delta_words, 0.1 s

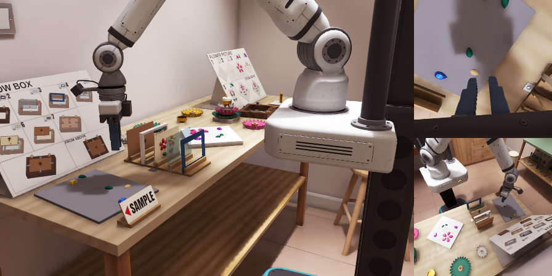R -238 319 942, 1 100 1, -4 0 100, 16. Base. Camera 1200, 0 31 95, 100 0 0

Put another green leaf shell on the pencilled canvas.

R left 17 down 40 near 23 tipnear 1 cw 2
